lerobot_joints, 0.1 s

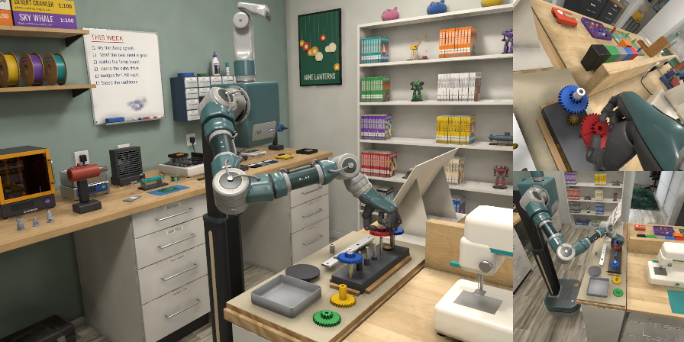R joints 41 35 -54 102 37 -66 28, 558 -55 111, -1 0 -100, 90 43 -1, 12, tips 18 27 106, 18 64 108, 6 45 64, -10 43 57, -22 42 52. Torso joints 838. Base. Camera 990 -1193 550, -59 78 -20, 80 60 -5
{"j1.pos": 41.2, "j2.pos": 35.4, "j3.pos": -54.4, "j4.pos": 102.0, "j5.pos": 36.8, "j6.pos": -66.1, "j7.pos": 28.0, "grip.pos": 13, "thumb_x.pos": 17.6, "thumb_y.pos": 27.0, "thumb_z.pos": 106.4, "index_x.pos": 17.8, "index_y.pos": 63.7, "index_z.pos": 107.9, "middle_x.pos": 6.0, "middle_y.pos": 44.9, "middle_z.pos": 63.7, "ring_x.pos": -10.2, "ring_y.pos": 42.5, "ring_z.pos": 56.7, "little_x.pos": -22.0, "little_y.pos": 41.5, "little_z.pos": 51.6, "t1.pos": 838.1, "forward.pos": 0.0, "left.pos": 0.0, "turn_left.pos": 0.0}

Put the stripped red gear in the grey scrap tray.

{"j1.pos": 41.1, "j2.pos": 35.9, "j3.pos": -54.2, "j4.pos": 102.3, "j5.pos": 37.0, "j6.pos": -66.1, "j7.pos": 27.8, "grip.pos": 9, "thumb_x.pos": 17.5, "thumb_y.pos": 27.9, "thumb_z.pos": 105.6, "index_x.pos": 18.5, "index_y.pos": 59.7, "index_z.pos": 106.2, "middle_x.pos": 6.0, "middle_y.pos": 44.0, "middle_z.pos": 65.7, "ring_x.pos": -10.3, "ring_y.pos": 41.7, "ring_z.pos": 58.2, "little_x.pos": -21.3, "little_y.pos": 41.1, "little_z.pos": 52.6, "t1.pos": 838.1, "forward.pos": 0.0, "left.pos": 0.0, "turn_left.pos": 0.0}
